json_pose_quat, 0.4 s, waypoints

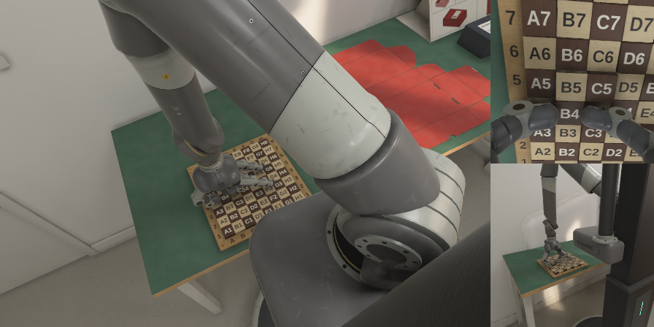R 376 188 29, 0 -3 -100, 7 -100 3, 22, tips 0 -26 158, 30 125 157, 0 19 160, -30 126 156. Base. Camera -39 189 775, 55 -10 -83, -34 -93 -12
{"arm": {"position": [0.376, 0.188, 0.029], "rotation": [0.013, 0.999, 0.038, 0.001], "gripper": 0.022, "thumb": [0.000, -0.026, 0.158], "index": [0.030, 0.125, 0.157], "middle": [0.000, 0.019, 0.160], "ring": [-0.030, 0.126, 0.156]}, "base": [0.000, 0.000, 0.000]}

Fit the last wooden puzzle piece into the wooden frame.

{"arm": {"position": [0.376, 0.188, 0.028], "gripper": 0.020, "thumb": [0.000, -0.027, 0.158], "index": [0.030, 0.126, 0.157], "middle": [0.000, 0.020, 0.160]}}
